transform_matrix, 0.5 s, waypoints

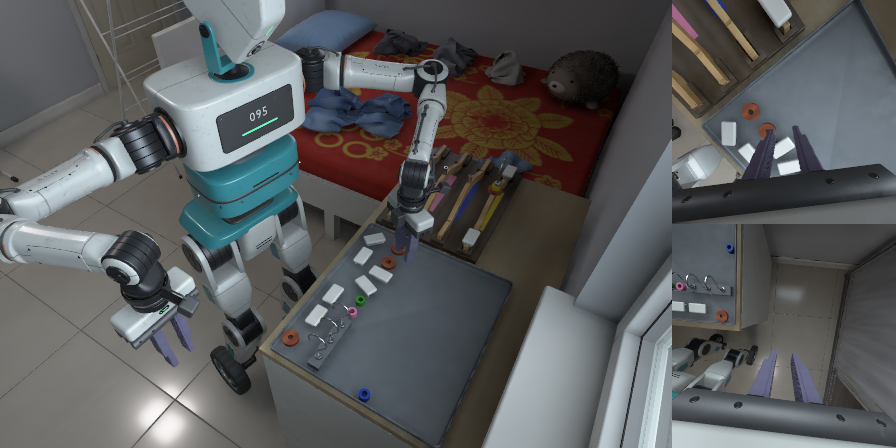R 397 -406 1029, 0 0 -100, 17 -99 0, 26. L 450 187 871, 0 0 -100, 96 -28 0, 32. Base. Camera 910 -494 1772, -52 49 -70, 70 71 -2
right matrix: 0.985 0.171 0.000 0.397 0.171 -0.985 0.004 -0.406 0.000 -0.004 -1.000 1.029; gripper: 0.026
left matrix: 0.278 0.960 -0.002 0.450 0.960 -0.278 0.001 0.187 0.001 -0.002 -1.000 0.871; gripper: 0.032
base: 0.000 0.000 0.000

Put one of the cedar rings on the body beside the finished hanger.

right matrix: 0.985 0.171 -0.002 0.398 0.171 -0.985 0.002 -0.405 -0.002 -0.002 -1.000 1.029
left matrix: 0.278 0.960 0.001 0.450 0.960 -0.278 0.000 0.187 0.000 0.001 -1.000 0.871
base: 0.000 0.000 -0.219
